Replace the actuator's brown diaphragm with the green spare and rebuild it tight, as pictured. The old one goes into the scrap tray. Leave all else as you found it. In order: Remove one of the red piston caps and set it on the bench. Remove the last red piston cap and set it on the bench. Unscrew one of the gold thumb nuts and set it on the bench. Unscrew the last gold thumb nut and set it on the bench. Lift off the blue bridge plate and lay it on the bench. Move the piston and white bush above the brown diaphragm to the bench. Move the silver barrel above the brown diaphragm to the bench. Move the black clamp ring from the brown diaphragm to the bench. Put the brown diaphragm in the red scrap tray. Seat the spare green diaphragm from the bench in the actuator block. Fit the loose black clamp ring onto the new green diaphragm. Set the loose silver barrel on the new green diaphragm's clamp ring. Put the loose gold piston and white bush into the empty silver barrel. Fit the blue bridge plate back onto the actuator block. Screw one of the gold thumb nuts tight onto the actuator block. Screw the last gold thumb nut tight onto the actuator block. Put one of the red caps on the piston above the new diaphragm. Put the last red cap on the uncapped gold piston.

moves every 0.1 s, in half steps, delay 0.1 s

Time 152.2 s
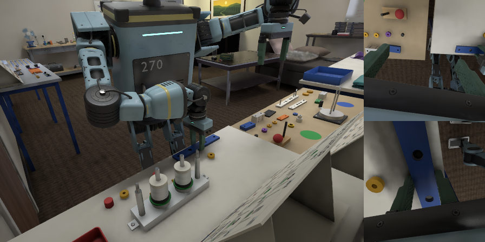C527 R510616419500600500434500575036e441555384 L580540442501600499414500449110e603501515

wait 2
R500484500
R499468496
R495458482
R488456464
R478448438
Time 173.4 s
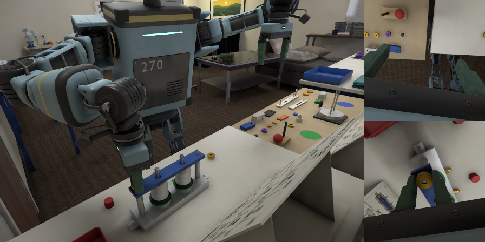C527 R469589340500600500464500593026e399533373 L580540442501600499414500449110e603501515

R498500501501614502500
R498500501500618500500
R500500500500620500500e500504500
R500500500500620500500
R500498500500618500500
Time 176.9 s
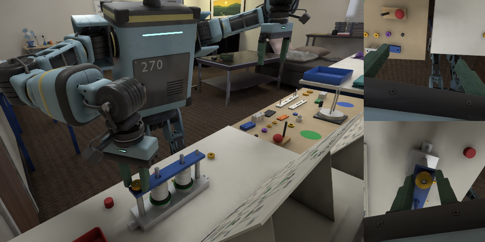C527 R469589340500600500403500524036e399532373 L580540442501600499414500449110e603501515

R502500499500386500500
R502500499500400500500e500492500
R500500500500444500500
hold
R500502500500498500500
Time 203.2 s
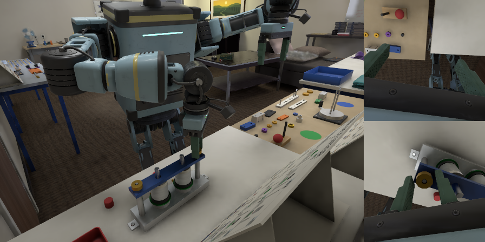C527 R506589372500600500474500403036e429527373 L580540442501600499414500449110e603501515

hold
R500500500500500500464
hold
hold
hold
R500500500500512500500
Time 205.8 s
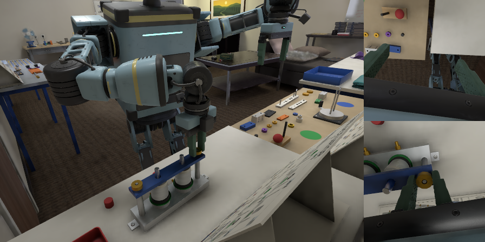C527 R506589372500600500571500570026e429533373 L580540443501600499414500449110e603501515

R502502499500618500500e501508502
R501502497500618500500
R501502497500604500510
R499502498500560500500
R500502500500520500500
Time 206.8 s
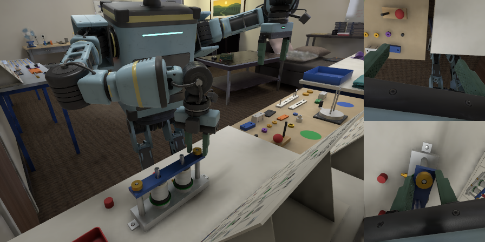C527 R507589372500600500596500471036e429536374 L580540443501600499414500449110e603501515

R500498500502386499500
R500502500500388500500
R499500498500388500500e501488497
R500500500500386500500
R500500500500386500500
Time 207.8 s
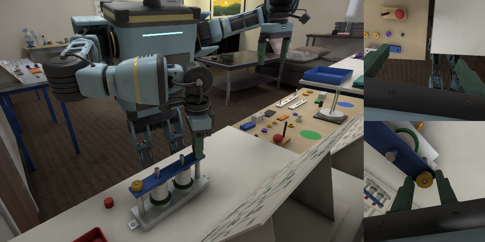C527 R506589371500600500474500597036e429531373 L580540442501600499414500449110e603501515

R500500500499386498500
R500500500499386498500
R500502500500386500500e502492499
R500500500500386500500
R502498499500386500500
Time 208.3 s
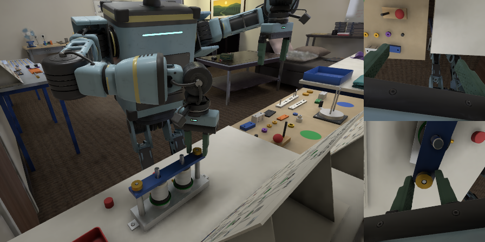C527 R506589372500600500403500523036e429530373 L580540442501600499414500449110e603501515

R500502500500388500500
R500500500500388500500e499492498
R500500500500386500500
R500500500500400500500
R500498500499444498500
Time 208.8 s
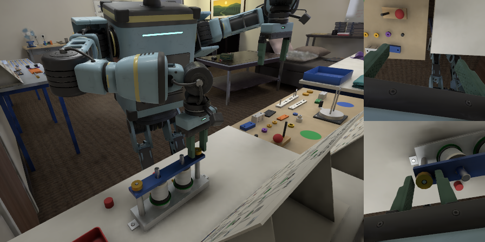C527 R506589371500600500426500433036e429528373 L580540442501600499414500449110e603501515

R500500500
R500500500500498500500
hold
hold
R500500500500500500464
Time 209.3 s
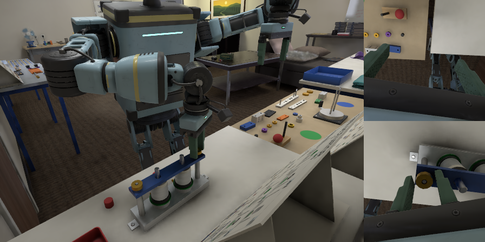C527 R506589371500600500454500411036e429528373 L580540442501600499414500449110e603501515

hold
hold
hold
R500500500500514500500
R500500500500558500500e500496500
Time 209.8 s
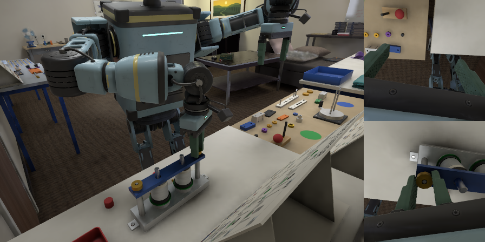C527 R507589371500600500454500411025e429528373 L580540442501600499414500449110e603501515

R500500500500596500500
R500500500500610500500
R500500500500612500500
R500500500500612500500e502502499
R500500500501614502500
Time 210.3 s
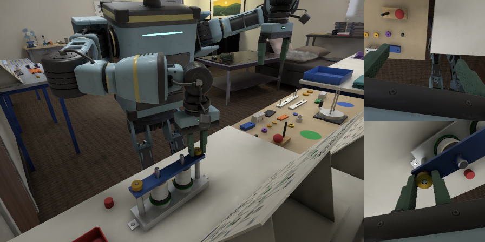C527 R506589371500600500404500473025e429529373 L580540442501600499414500449110e603501515

R501500502501614502500
R501500502500614500500e501504502
R501500502500614500500
R501500502500612500500
R500500500500612500500e502506499
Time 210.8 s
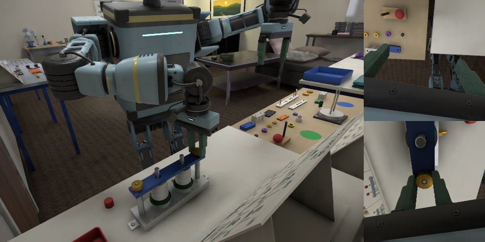C527 R506589371500600500423500564025e429530373 L580540442501600499414500449110e603501515

R502500499500612500500
R502500499500614500500
R502500499500614500500e501504502
R502500499500614500500
R502500499502614499500
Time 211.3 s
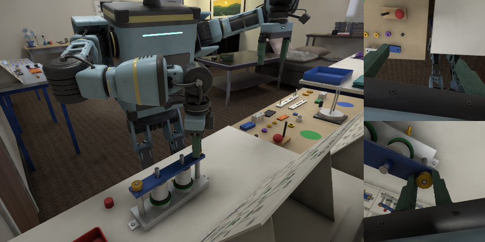C527 R506589372500600500529500596025e429532373 L580540443501600499414500449110e603501515

R502500499502612499500
R502500499500614500500e500506500
R502500499500614500500
R502500499500612500500
R502500499500614500500e499508503
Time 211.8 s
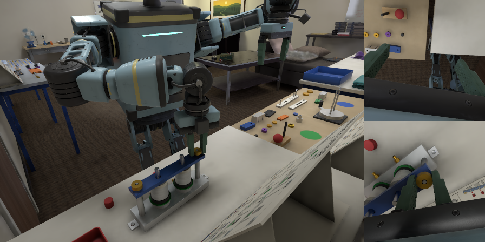C527 R506589372500600500598500521025e429535373 L580540442501600499414500449110e603501515

R500500500500618500500
R499500498500604500511
R500500500500558500500
R500502500500518500500
hold
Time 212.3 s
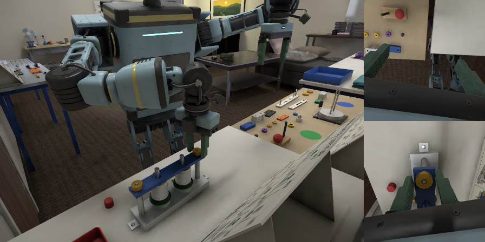C527 R507589372500600500577500436036e429537374 L580540442501600499414500449110e603501515

R500500500500486500500
R500500500500444500500e501488497
R500500500500404500500
R499500498500388500500
R500500500500386500500
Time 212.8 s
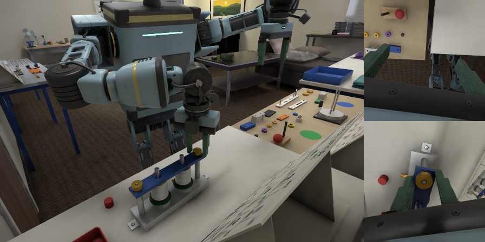C527 R507589372500600500595500469036e429536374 L580540442501600499414500449110e603501515

R500498500500388500500e501486497
R500500500500388500500
R500500500500386500500
R500500500500386500500
R500500500500386500500e499488498
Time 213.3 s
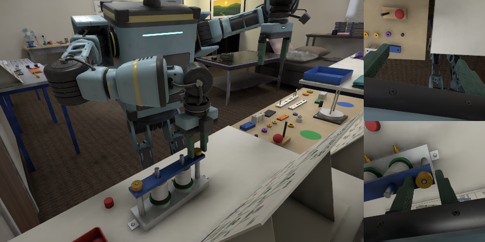C527 R507589372500600500573500569036e429534373 L580540442501600499414500449110e603501515

R500500500500386500500
R500498500500388500500
R500500500500388500500
R500500500500386500500e499490498
R500500500500386500500
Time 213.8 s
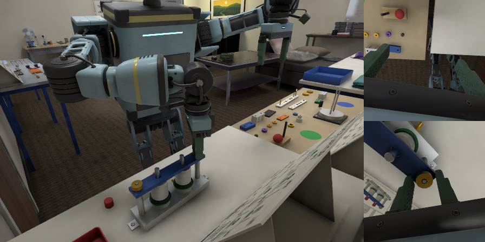C527 R507589372500600500475500597036e429532373 L580540442501600499414500449110e603501515

R500500500500386500500
R500500500500386500500e500492500
R500500500500386500500
R500500500499388498500
R500502500502388499500e497494499
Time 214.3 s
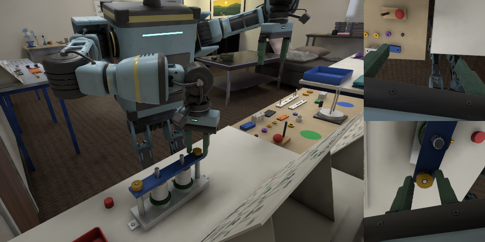C527 R507589371499600500403500523036e429529373 L580540443501600499414500449110e603501515

R500500500500386500500
R502498499499386498500
R500500500500400500500
R500500500500444500500
hold
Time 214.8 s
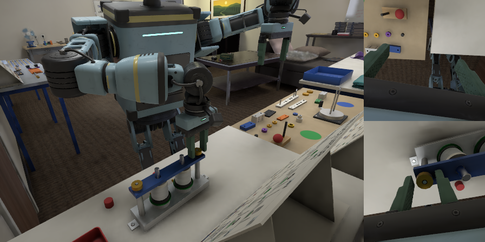C527 R506589371500600500430500429036e429529373 L580540443501600499414500449110e603501515

hold
R500500500500500500464
hold
hold
hold
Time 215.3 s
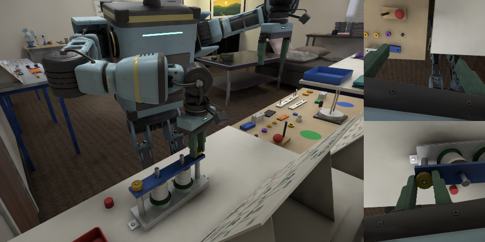C527 R507589371500600500436500424025e429529373 L580540442501600499414500449110e603501515

R500500500500502500500
R500500500500534500500e500494500
R500500500500576500500
R500500500500602500500
R500500500500610500500
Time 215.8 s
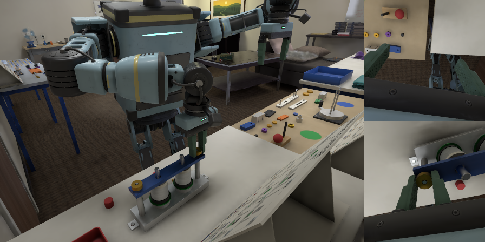C527 R506589371500600500417500444024e429528373 L580540442501600499414500449110e603501515

R501500502500610500500e500502500
R501500502500610500500
R501500502500610500500
R501500502500610500500e500504500
R501500502502608499500
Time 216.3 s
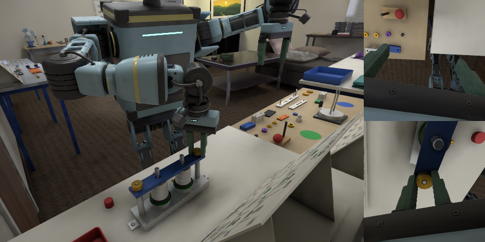C527 R506589371500600500410500543024e429530373 L580540442501600499414500449110e603501515

R501500502502608499500
R503500501501610502500
R503500501501610502500e503502501
R503500501502610499500
R502500499502610499500
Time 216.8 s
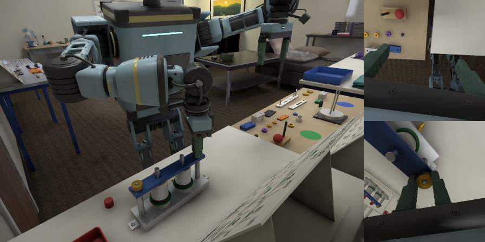C527 R506590372499600500480500598024e429532373 L580540442501600499414500449110e603501515

R502500499500610500500
R502500499500610500500e501504502
R502500499500610500500
R502500499500608500500
R502500499500588500500
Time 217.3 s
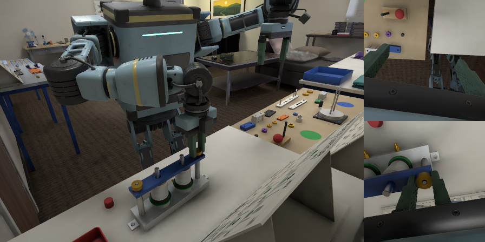C527 R506590372500600500574500567024e429534373 L580540443501600499414500449110e603501515

R502500499500560500500e500500500
R502500499500544500500
R501500497500538500500
R501500497500536500500
R501500497500538500500
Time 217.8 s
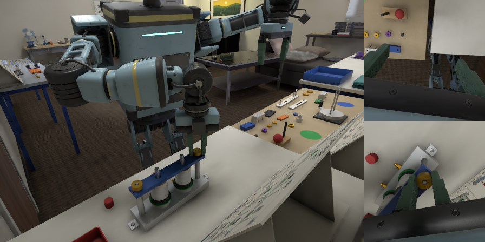C527 R506590372500600500600500504024e429535374 L580540443501600499414500449110e603501515

R501500497500538500500
R499500498500538500500
R499500498500538500500
R499500498500538500500
R499500498500538500500e500498500
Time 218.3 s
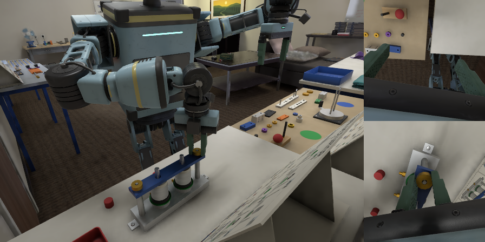C527 R506590372500600500596500472024e429536374 L580540443501600499414500449110e603501515

R499500498500536500500
R499500498500536500500
R499500498500538500500
R499500498500538500500
R499500498500538500500
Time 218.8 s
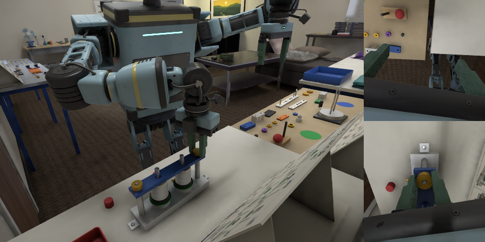C527 R507590372500600500578500437024e429537374 L580540443501600499414500449110e603501515

R499500498500538500500
R499500498500538500500
R499500498500538500500e499498498
R500500500500538500500
R500500500500532500500
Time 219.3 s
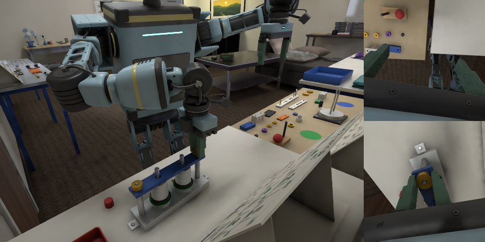C527 R507590372500600500555500416024e429538374 L580540443501600499414500449110e603501515

R500500500500522500500
R500500500500494500500
hold
hold
hold
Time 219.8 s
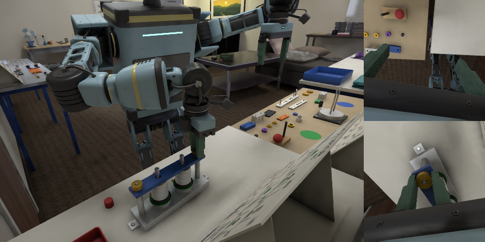C527 R506590372500600500542500409024e429538374 L580540443501600499414500449110e603501515

hold
R500500500500498500521
hold
hold
hold
hold
